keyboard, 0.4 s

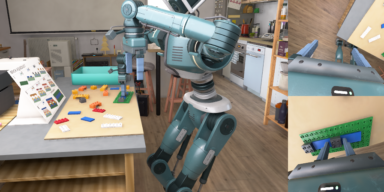R -132 448 1565, 0 100 0, 9 0 100, 44. L -37 185 895, -1 100 0, -34 -1 94, 110. Base. Camera 487, 0 29 96, 100 2 0

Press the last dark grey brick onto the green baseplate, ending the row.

R> a54 r31 s17 e11
